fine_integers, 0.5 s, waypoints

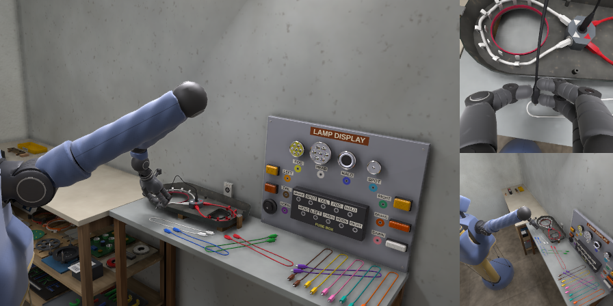R 518 -646 65, 36 -32 -88, -68 -73 -1, 7, tips 0 -18 159, 15 10 160, -15 14 160. Base. Camera -1272 -596 832, 94 -19 -28, -19 -98 4
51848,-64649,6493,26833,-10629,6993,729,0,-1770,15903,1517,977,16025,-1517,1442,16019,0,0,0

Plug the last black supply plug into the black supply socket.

51989,-65063,8235,26832,-14272,2968,0,0,-1398,15713,1517,696,15857,-1517,1204,15907,-2,-1,-4
